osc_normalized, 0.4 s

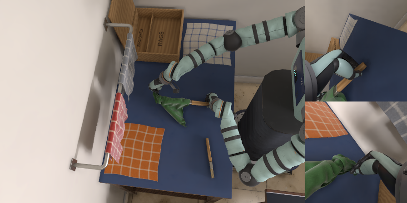R 688 -14 69, 0 0 -100, 98 17 0, 0, tips 9 41 104, 17 33 101, 1 48 108. L 425 13 25, 30 3 -95, -12 99 0, 10, tips 10 -29 104, 14 -51 105, 4 -51 106. Base. Camera 519 560 1364, 13 -37 -92, -99 -12 -9

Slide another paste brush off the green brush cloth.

[0.035, -0.077, 0.001, 0.000, 0.000, 0.000, 1.00, 0.000, 0.000, 0.000, 0.000, 0.000, 0.000, 0.000, 0.000, 0.000, -0.101, 0.028, 0.011, -0.003, 0.026, -0.070, 1.00, 0.010, -0.001, 0.005, 0.000, 0.000, 0.000, 0.000, 0.000, 0.000, 0.000, 0.000, 0.000]
